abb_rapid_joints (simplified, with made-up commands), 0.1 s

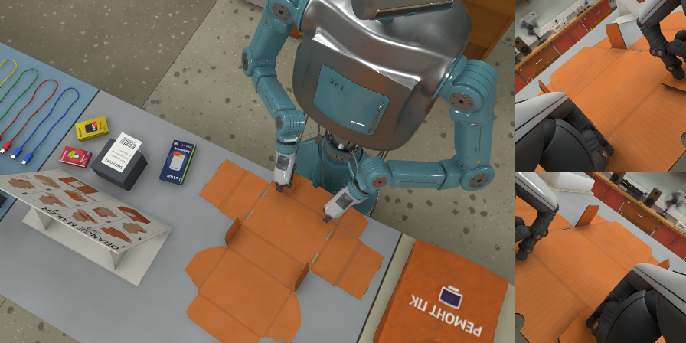R joints 6 21 -47 125 -4 -76 47, 338 -47 862, -2 18 -98, 99 16 1, 0, tips 21 44 80, 18 44 123, 6 43 74. L joints 6 31 -44 127 2 -71 47, 341 97 855, -2 -14 -99, -98 19 -1, 0, tips 21 -44 80, 18 -46 124, 6 -44 75. Torso joints 373. Base. Camera 800 155 2170, -32 -22 -92, -54 84 -1
T_ROB_R: MoveAbsJ [5.9,20.5,-46.6,124.6,-3.8,-76.2,47.0], v10, fine, tool0;
T_ROB_R: g_MoveTo 0.0;
T_ROB_R: Set_thumb [20.8,43.9,80.2];
T_ROB_R: Set_index [17.9,44.2,123.2];
T_ROB_R: Set_middle [5.8,43.1,74.2];
T_ROB_L: MoveAbsJ [5.6,30.6,-44.2,126.7,2.2,-71.4,46.8], v10, fine, tool0;
T_ROB_L: g_MoveTo 0.0;
T_ROB_L: Set_thumb [21.0,-43.7,80.4];
T_ROB_L: Set_index [17.7,-45.9,123.8];
T_ROB_L: Set_middle [5.9,-43.7,74.6];
Set_torso [372.6];
Set_base [0.0,0.0,0.0];

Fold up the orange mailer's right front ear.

T_ROB_R: MoveAbsJ [6.4,18.9,-48.4,122.8,-6.9,-78.2,46.4], v80, fine, tool0;
T_ROB_R: Set_thumb [20.9,44.5,80.0];
T_ROB_R: Set_index [17.2,48.6,124.5];
T_ROB_R: Set_middle [5.7,43.1,74.1];
T_ROB_L: MoveAbsJ [5.0,34.3,-41.4,129.3,6.8,-71.3,46.4], v150, fine, tool0;
T_ROB_L: Set_thumb [21.8,-44.7,80.4];
T_ROB_L: Set_index [15.8,-51.9,125.8];
T_ROB_L: Set_middle [5.8,-43.1,73.9];
Set_base [0.0,0.1,0.0];
